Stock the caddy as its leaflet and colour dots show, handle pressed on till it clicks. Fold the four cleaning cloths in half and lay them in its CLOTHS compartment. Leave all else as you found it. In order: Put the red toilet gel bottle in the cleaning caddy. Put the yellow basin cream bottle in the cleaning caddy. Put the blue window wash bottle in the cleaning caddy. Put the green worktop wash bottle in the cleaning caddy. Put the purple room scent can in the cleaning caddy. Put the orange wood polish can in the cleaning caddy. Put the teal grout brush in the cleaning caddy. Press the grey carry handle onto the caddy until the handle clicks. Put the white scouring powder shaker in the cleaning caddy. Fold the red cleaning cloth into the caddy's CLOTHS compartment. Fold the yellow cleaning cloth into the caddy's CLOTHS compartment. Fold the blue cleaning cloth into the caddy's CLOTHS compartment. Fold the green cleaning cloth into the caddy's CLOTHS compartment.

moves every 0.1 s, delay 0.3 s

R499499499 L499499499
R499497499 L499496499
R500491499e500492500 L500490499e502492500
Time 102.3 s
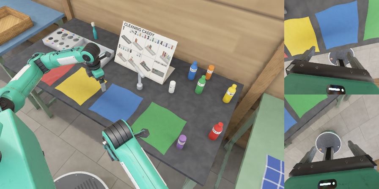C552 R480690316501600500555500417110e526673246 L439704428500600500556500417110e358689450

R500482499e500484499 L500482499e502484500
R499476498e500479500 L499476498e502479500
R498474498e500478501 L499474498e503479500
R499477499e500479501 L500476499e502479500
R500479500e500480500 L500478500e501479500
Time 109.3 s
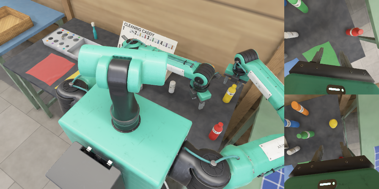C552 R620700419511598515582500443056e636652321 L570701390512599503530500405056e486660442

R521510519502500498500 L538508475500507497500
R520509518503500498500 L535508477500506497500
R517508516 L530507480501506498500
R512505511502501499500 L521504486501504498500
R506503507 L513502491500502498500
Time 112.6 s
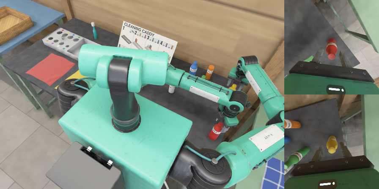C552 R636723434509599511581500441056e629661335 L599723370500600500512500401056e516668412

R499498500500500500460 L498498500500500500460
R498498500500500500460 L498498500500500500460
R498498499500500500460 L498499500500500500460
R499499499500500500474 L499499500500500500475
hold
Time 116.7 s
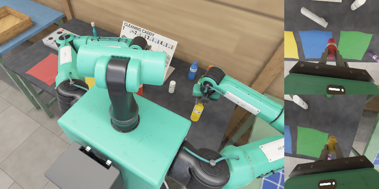C552 R570698387503599514597500477023e637653318 L493698431500600500576499435025e405659451

hold
hold
hold
hold
hold
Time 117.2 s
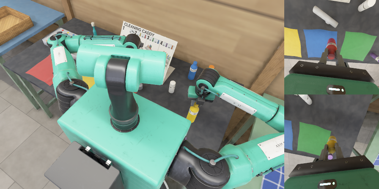C552 R565698385503599514598500481023e636653322 L487698435500600499578500438025e396657448

R501499498 L501499498
hold
hold
hold
hold
B500503500
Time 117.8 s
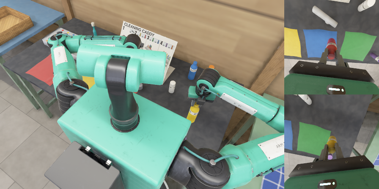C552 R565698385503599514598500481023e636653321 L487698435500600499578500438025e397657448

B500507500
B500512500
B500518500
B500523500
B501528499
L499499499 B501532499
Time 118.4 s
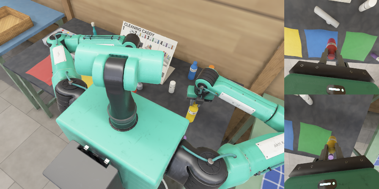C552 R563698387503599514598500481023e633653323 L485698436500600499578500438025e394657450

B500537500
B500542500
B501546499
B501549499
B501553500
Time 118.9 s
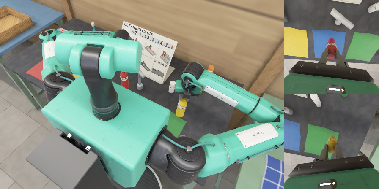C552 R550698396503599514598500481023e620653331 L472698445500600499578500438025e381657459

B501557500
B500561499
B500563499
B501565499
B501568500
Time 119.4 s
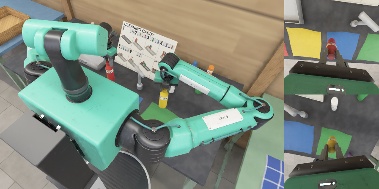C552 R526698411503599514598500481023e596653347 L449698460500600499578500438025e358657475

B501570499
B501571499
B501572499
B501573499
B501574499
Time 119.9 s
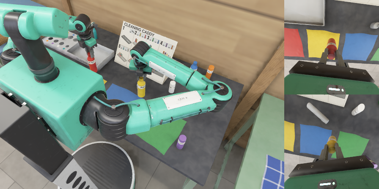C552 R496698431503599514598500480023e566653366 L418698480500600499578500437025e328657495

B501574500
B501573500
B501573499
B501572499
B500570499
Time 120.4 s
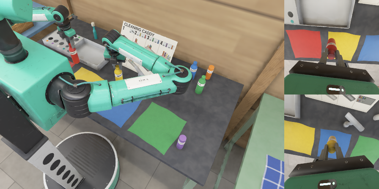C552 R462698453503599514598500480023e532653388 L385698503500600499578500437025e295657518

B500568499
B501566499
B501564500
B501561500
B501558499
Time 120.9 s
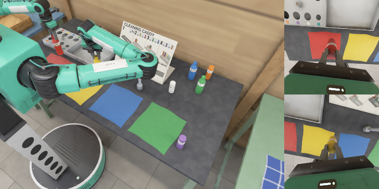C552 R430698474503599514598500480023e499653409 L353698525500600499577500437025e262657540

B501554499
B500551499
B500547500
B501543500
B501538500
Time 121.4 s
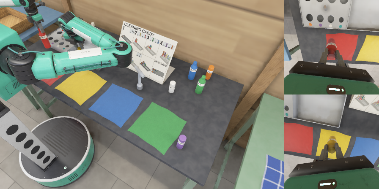C552 R402698493503599514598500479023e472653427 L325698543500600499577500437025e235657559

B500534499
B500529499
B500524500
B500519500
B500514500
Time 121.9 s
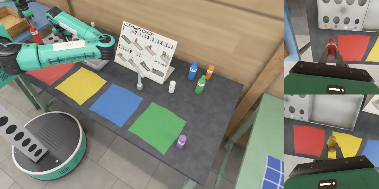C552 R384698506503599513598500479022e453653440 L307698556500600499577500436025e217657571

B501509500
hold
hold
hold
hold
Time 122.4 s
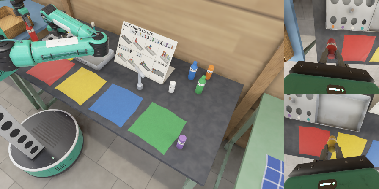C552 R376698511503599514598500479022e445653445 L299698561500600499577500436025e209657577

hold
hold
hold
hold
R497499504
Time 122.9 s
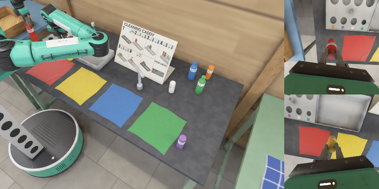C552 R376698511503599514598500479022e445653445 L299698561500600499577500436025e209657577

R494499512
R490499523500499500500
R486498533500498500500
R483498540
R481498543501498500500
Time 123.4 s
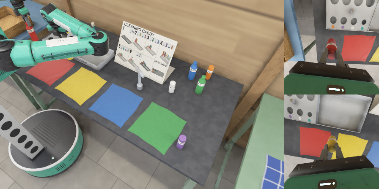C552 R375698513503599514598500479022e444653448 L299698561500600499577500436025e209657577

R481498544501498500500
R481498544501498500500
R481498544
R481498545501498500500
R481498545500498500500
